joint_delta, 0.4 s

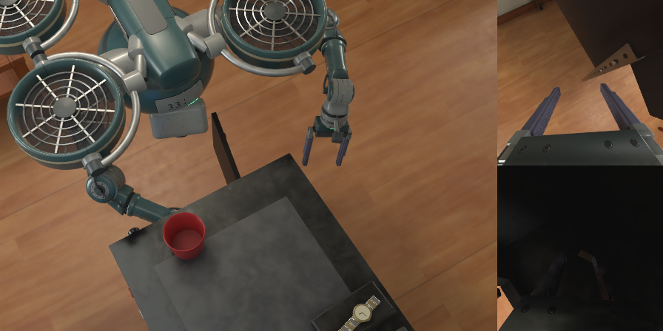R joints 42 17 -59 66 -137 32 1, 499 -10 37, 59 49 -65, 63 -77 0, 48. L joints 44 69 -37 105 -96 79 3, 377 277 174, 30 -27 -91, -44 -89 12, 80. Torso joints 341. Camera 865 -262 1734, -34 21 -92, 49 87 2

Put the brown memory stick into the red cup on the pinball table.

R545396488286553418432500 L500499500499500500500500
